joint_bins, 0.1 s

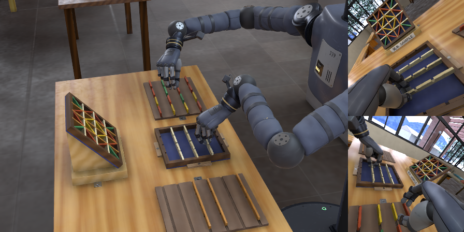R joints 51 68 -52 86 124 -60 -51, 540 -319 96, 0 34 -94, 57 77 28, 23, tips 15 28 124, 24 66 125, 6 67 125, -10 40 66, -22 39 59. L joints 65 14 -84 108 26 -98 91, 494 -37 34, 7 -3 -100, -99 -8 -7, 1, tips 13 -39 125, 21 -54 126, 5 -55 126, -10 -43 56, -22 -42 51. Torso joints 623. Base. Camera 832 1222 929, -16 -84 -53, -98 20 -3

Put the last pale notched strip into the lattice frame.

128 128 128 128 128 128 128 63 128 128 128 128 128 128 128 128 128 128 128 128 128 128 128 128 128 128 129 128 128 128 9 128 129 128 128 127 128 128 127 128 128 128 128 128 128 128 128 128 128 128
